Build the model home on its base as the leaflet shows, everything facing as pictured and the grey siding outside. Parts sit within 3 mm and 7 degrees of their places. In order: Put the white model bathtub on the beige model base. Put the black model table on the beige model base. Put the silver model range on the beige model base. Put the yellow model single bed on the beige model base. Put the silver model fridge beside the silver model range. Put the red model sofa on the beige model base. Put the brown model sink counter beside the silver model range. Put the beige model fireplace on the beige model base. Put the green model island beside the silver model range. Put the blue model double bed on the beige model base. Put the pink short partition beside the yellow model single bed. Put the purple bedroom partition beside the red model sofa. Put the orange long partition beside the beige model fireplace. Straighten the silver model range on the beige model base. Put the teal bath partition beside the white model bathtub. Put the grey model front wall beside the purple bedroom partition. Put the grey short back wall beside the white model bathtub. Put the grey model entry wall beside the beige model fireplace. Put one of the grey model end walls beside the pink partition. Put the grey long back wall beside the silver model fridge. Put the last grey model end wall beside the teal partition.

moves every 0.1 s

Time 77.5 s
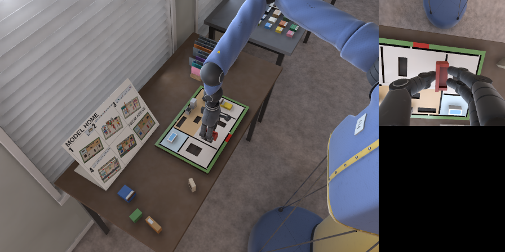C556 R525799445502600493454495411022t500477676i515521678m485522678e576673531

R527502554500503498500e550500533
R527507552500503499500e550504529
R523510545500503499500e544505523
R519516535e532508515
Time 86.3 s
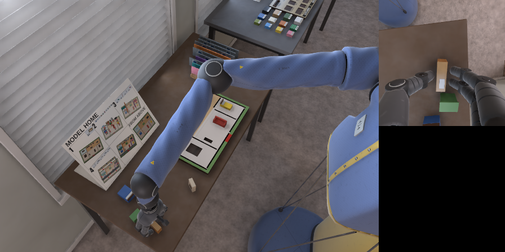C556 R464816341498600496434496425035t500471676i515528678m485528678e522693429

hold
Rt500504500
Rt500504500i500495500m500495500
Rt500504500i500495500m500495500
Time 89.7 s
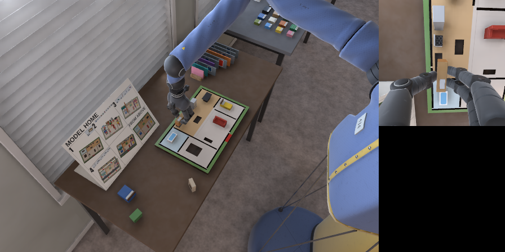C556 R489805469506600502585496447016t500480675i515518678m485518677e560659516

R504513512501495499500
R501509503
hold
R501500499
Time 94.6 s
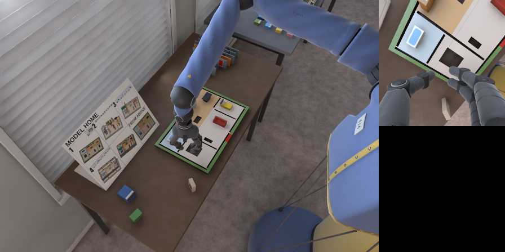C556 R497802420505600500600495502030t500473677i515525678m485525678e546658498

R509498440500483500500e475500463
R509499442500482500500e476502461
R509499445500483500500e478500461
R507498453499486500500
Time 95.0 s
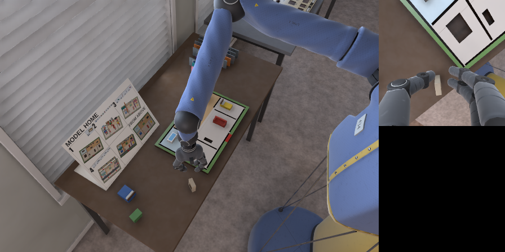C556 R501802396505600502596495528030t500473677i515525678m485525678e535658480

R506498462499489500500
R505499472500492500500
R503499481500495500500
R502499490499497500500
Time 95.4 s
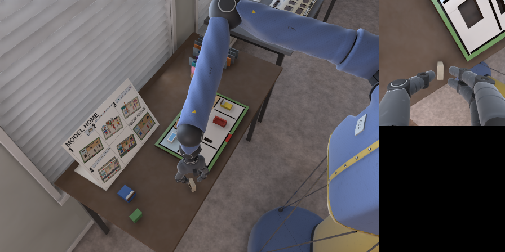C556 R503802385505600502592495538030t500473677i515525678m485525678e531658470

R501499496
R501499499500500500500
hold
hold
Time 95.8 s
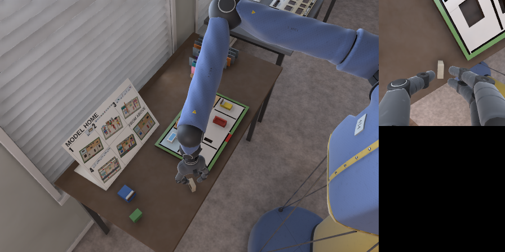C556 R503802385505600502592495539030t500473677i515525678m485525678e531658469

R500506498500499500500
R500513498500498500500
R501519498
R501520499
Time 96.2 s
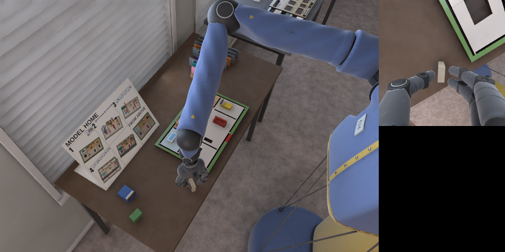C556 R503809384505600502591495540030t500473677i515525678m485525678e530662468

R501517499
R501512499e498508496
R501506499e499504498
R500501499
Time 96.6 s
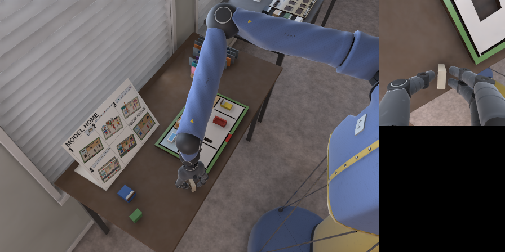C556 R503814384505600502591495540030t500473677i515525678m485525678e529666467

hold
hold
hold
Rt500505500i500496500m500496500
Rt500506500i500495500
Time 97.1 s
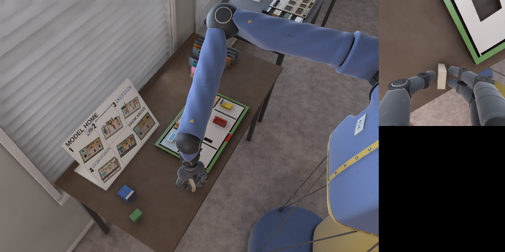C556 R503813384505600502591495540026t500475677i515524678m485524678e529666467

Rt500506500m500496500
R501499499t500506500i500495500m500496500
Rt500506500i500495500m500496500
Rt500506500i500495500m500496500
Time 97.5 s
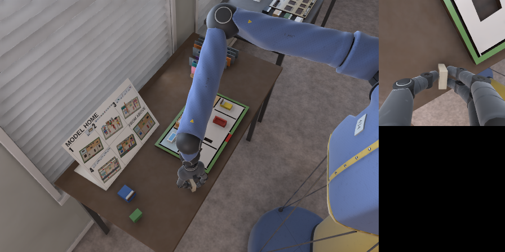C556 R503813385505600502591495540015t500482677i515519678m485519678e529666467

Rt500501500i500499500m500495500
Rt500510495i500493497m500493497
Rt500520490i500485494m500486494
Rt500529485i500479491m500480491
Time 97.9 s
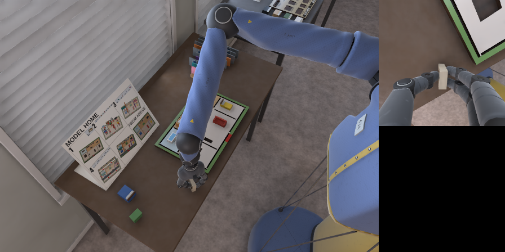C556 R503814385505600502591495540012t500484676i515518678m485518677e529666467

Rt500527486
R500494502500503500500i500479491
R498489506500507500500
R495488514501514500500
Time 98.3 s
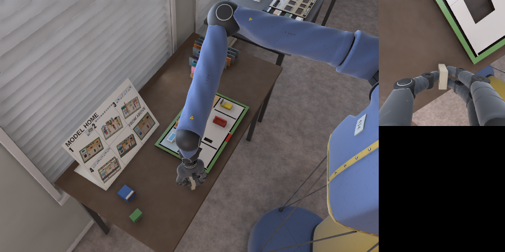C556 R502811387505600501594495533011t500484676i515517678m485518677e530665469

R494490521501521500500
R492491528501528500500
R492492533501534500500e514504528
R493494535502537500500
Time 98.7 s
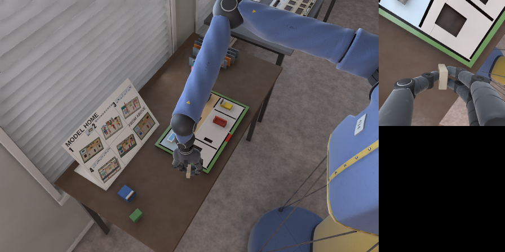C556 R498807400505600500599495487011t500484676i515517678m485518677e535666481

R495495535502537499500
R499496533501537499500
R502497533502537499500
R506498532502537499500e519509530
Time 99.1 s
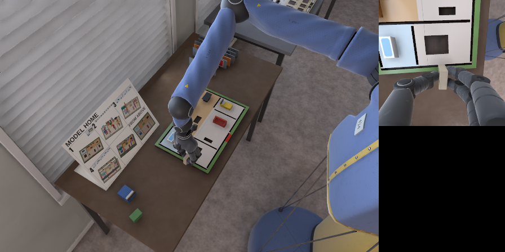C556 R497806416507600499576494435011t500484676i515517678m485518677e543670495

R510499530501537499500
R514499529501538499500
R518499527501538499500
R522499526501537499500
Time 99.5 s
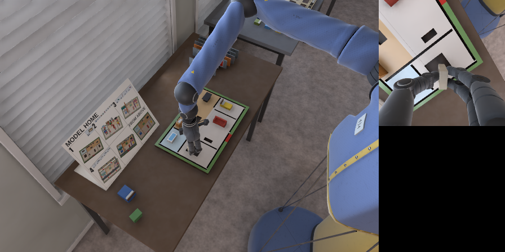C556 R504806429507600496527494404011t500484676i515517678m485518677e554675510

R526499525501537498500e529507530
R528499524500537498500e531506530
R528498521500535499500e535509531
R526499518500530499500e533510527
